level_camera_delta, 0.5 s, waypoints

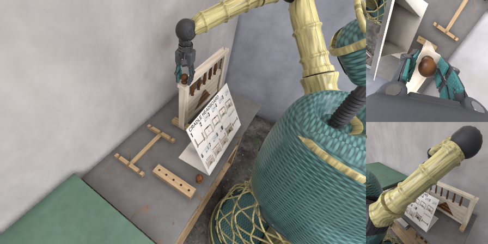R 18 559 805, 0 100 0, -93 0 37, 48. Base. Camera 919, 1 74 68, 100 -2 0

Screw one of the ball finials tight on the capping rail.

R500500500500381500500 B500500500
